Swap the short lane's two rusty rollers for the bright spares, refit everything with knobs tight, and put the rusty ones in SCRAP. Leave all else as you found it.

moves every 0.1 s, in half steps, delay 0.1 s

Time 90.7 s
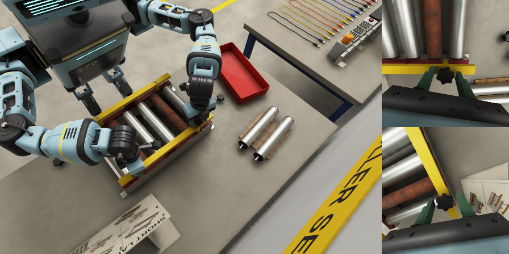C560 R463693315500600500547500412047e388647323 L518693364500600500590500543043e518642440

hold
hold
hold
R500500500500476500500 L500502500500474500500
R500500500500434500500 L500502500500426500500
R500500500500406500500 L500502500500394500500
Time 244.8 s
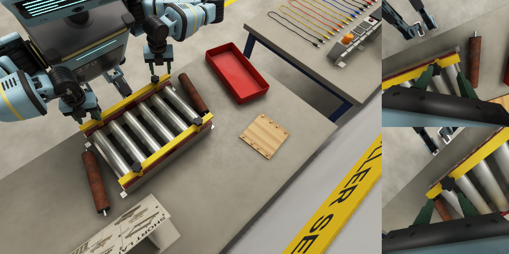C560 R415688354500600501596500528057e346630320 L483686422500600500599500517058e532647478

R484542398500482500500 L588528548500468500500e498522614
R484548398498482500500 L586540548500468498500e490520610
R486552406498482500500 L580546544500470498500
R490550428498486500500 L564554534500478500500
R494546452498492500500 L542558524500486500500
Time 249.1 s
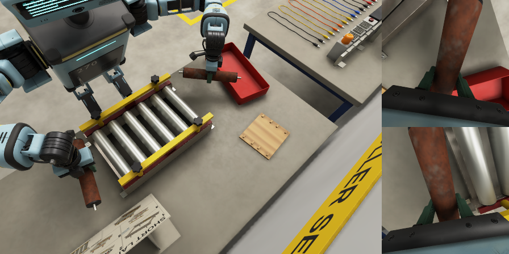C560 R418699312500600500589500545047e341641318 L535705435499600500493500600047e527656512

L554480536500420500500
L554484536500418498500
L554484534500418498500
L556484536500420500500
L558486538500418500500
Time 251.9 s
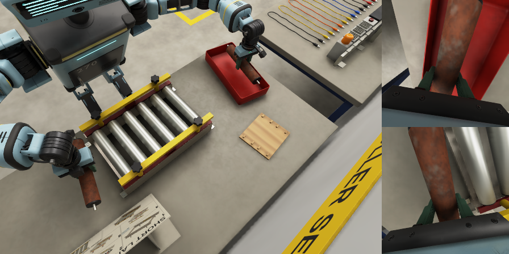C560 R418699312501600500589500545047e341641318 L576718461500600500411500454047e524659517

L498540502
L498534500
L500518500
hold
hold
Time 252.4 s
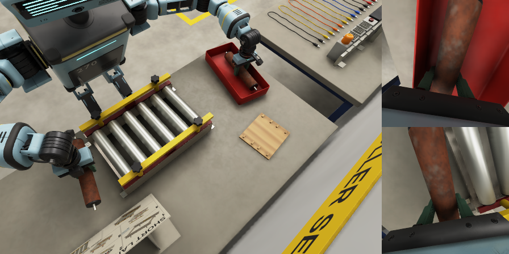C560 R418699312501600500589500545047e341641318 L576726461501600500411501454047e525661517

hold
L500508500500500500510
L500508500500500500507
hold
hold
R500484500 L500484502
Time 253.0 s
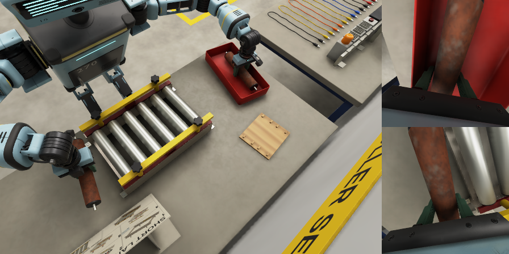C560 R418699312501600500589500545047e341641318 L576727461500600500411500454054e525661517

R500460500e500480504 L500458502
R506446510500502500500e508474504 L500434500
R518448526e520470504 L498422500
R534454546500504500500 L492426494
R550460566500506500500 L476440484
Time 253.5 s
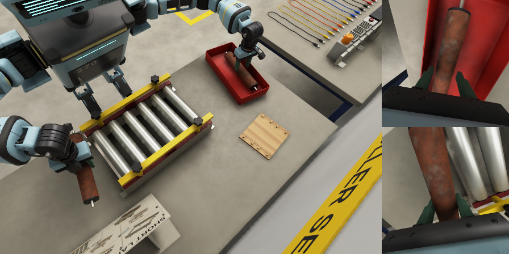C560 R420690315501600500590499545047e343636319 L576714461501600500411501454054e524658518

R562466580500506500500 L456450466
R568474586500506500500e576468508 L434456448e506486494
R568480588500506500500e578466514 L418460438500500502500
R566482590500506500500e582472518 L410464434
R566486588500508500500e582476522 L410468432
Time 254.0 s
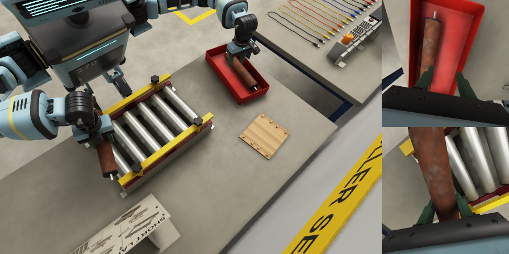C560 R436682336500600500592500539047e361628321 L561700450501600500411501454054e525655517

R568490588500508500500e586478528 L408468430
R570492588500506498500e584482532 L410468430
R568494590500506498500e586486538 L410470430
R566498588500506500500e584486544 L410470434
R562502580500504500500e578492546 L418472438
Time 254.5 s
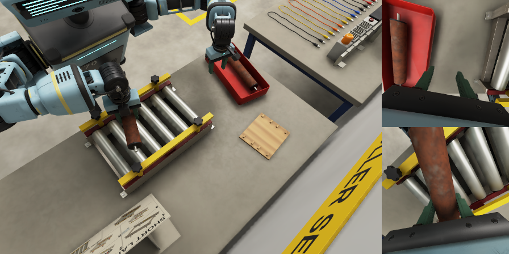C560 R457680363500600500595500532047e390622332 L534691429501600500411501454054e530652502

R552502566500504498500e562496540 L432474448
R538502552e544500530 L448480462
R524500532e528500520 L468486476
Re512502508
L498498498
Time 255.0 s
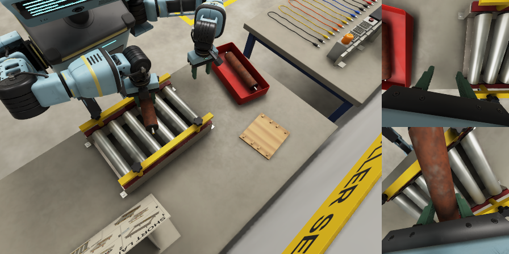C560 R468682377500600500596500529047e401622339 L520686418500600500411500454054e531650491

R498498498
hold
B500501500
B501503501
B501506502
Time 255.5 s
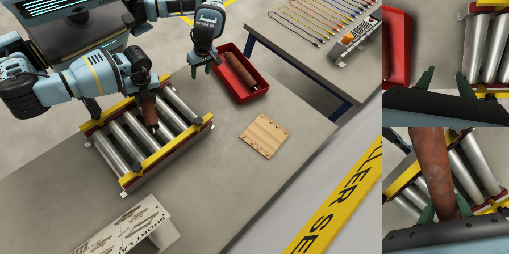C560 R468682377500600500596500529047e401622339 L520685418500600500411500454054e532650492

B502510502
B502513503
B503516504
B503520505
B504523505
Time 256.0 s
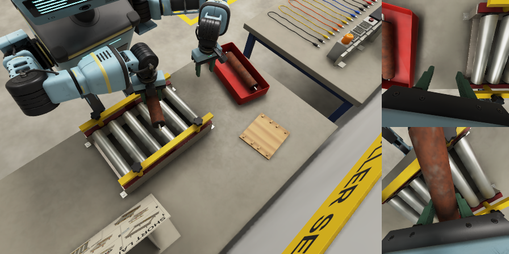C560 R474682381500600500595500531047e410622344 L527685423500600500412500453054e538650498

B504525506
B504527507
B505529507
B505531508
B505533508
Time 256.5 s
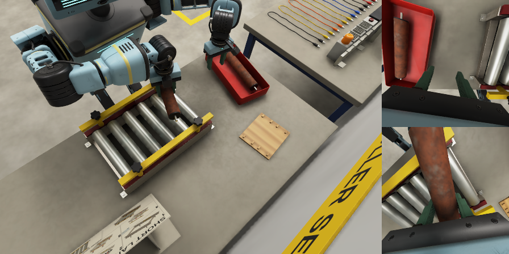C560 R489682392500600500594500533047e426622352 L540685435500600500413500451054e550650510

B506535509
B506537509
B506538509
B506538509
B506538510
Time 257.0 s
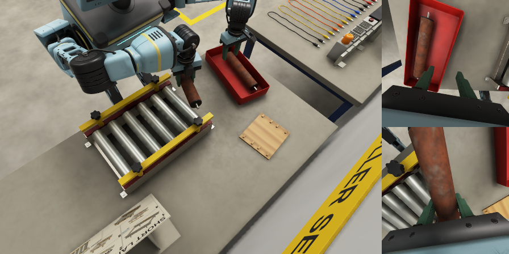C560 R508682406500600500593500536047e446622365 L558686451500600500415500448054e565650526

L498500500 B506539510
B507539510
B507538509
B506537509
B506537509
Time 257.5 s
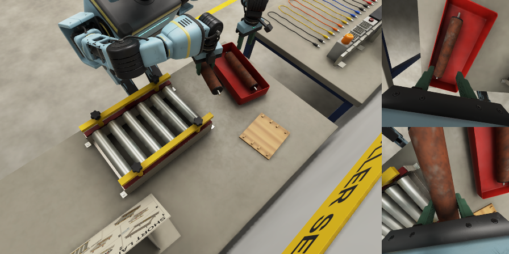C560 R528682422500600500592500540047e468622378 L576686469500600500417500445054e581650544

B506536509
B505534508
B505532508
B505530508
B505528507
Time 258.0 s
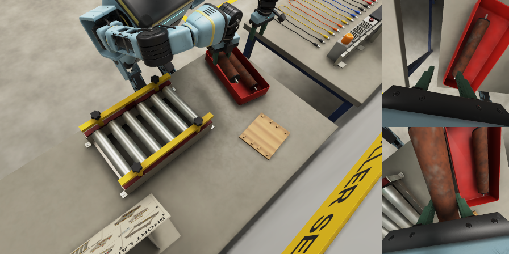C560 R545682437500600500590500543047e486622391 L591686485500600500419500442054e593650560

B504525506
B504523506
B503520505
B503517504
B502514503
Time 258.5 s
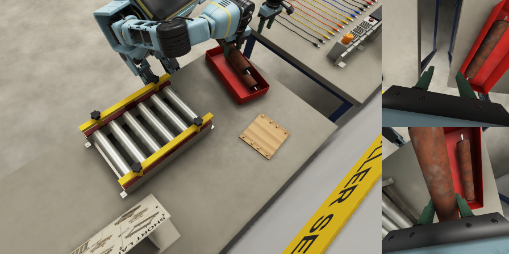C560 R556682447500600500590500545047e498622400 L602686497500600500420500440054e601650571

B502510503
B501507502
B501504501
hold
hold
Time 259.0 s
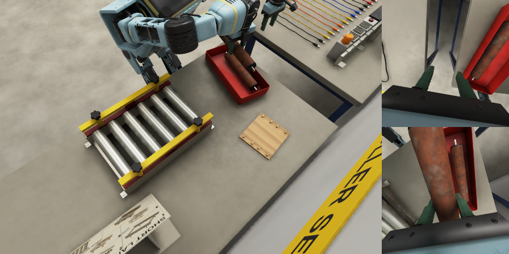C560 R560682451500600500589500545047e501622402 L605686501500600500420500440054e604650574

hold
hold
hold
R500522502
R500550504
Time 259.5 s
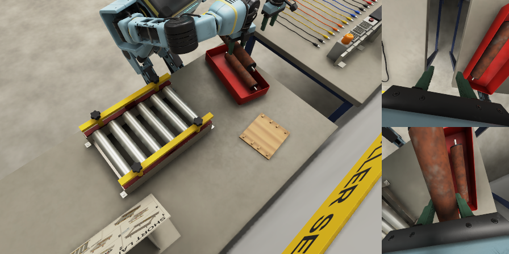C560 R560682451501600500589500545047e501623402 L605686500500600500420500440054e604650574

R502574508500498500500
R504588510e520542500
R502594508e520542502
R500588508500498500500e520544504
R500580504e516544502
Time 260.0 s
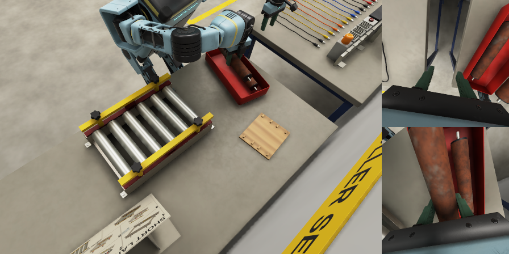C560 R561705453500600500589500546047e506635402 L605686500500600500420500440054e604650574

R500572502e512536502
R500560500e510530502
R500548500e508524502
R498540500
R498532500
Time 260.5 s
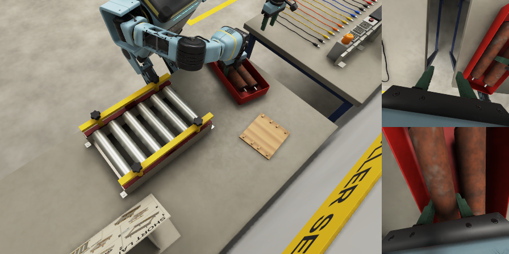C560 R561724453500600500589500546047e509644402 L605686500500600500420500440054e604650574

R500516500
hold
hold
hold
R500510500500500500510
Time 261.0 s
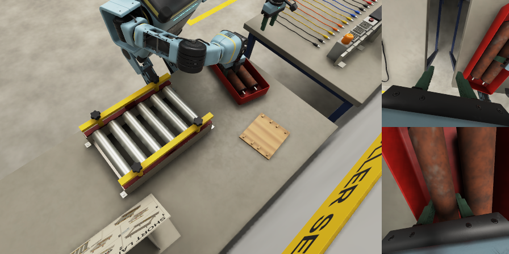C560 R561726453500600500589500546047e509645402 L605686500500600500420500440054e604650574

R500510500500500500507
R500508500
hold
R500484500
R500458500
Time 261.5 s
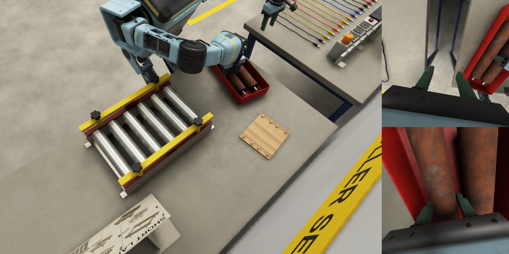C560 R561726453500600500589500546054e509645402 L605686500500600500420500440054e604650574

R500434500
R500422500e488452500
R490420498
R474420496
R456420490
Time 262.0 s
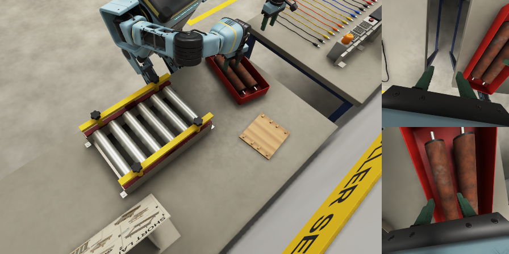C560 R558706453501600500589499547054e505633400 L605686500500600500420500440054e604650574

R440412486
R440418486e448450474
R454438490500500502500e458460482
R472462494
R490486498
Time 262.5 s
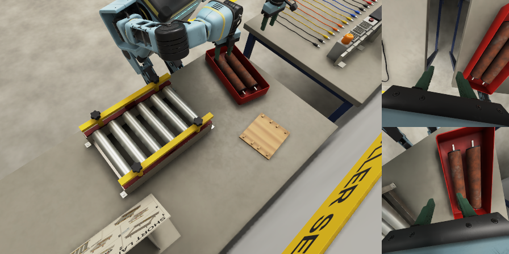C560 R546688450501600500588499547054e494623395 L605686500500600500420500440054e604650574

hold
R500500500
hold
hold
hold
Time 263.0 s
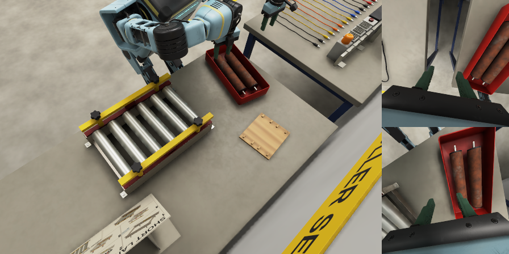C560 R545687450500600500589500547054e493622394 L605686500500600500420500440054e604650574

hold
hold
hold
hold
hold
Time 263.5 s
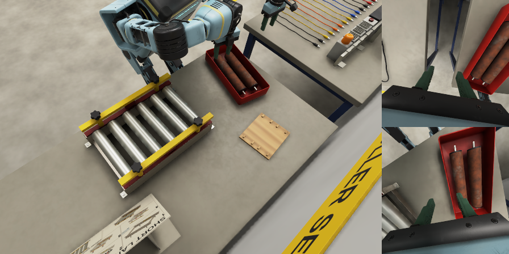C560 R545687449500600500589500547054e493622394 L605686500500600500420500440054e604650574

done
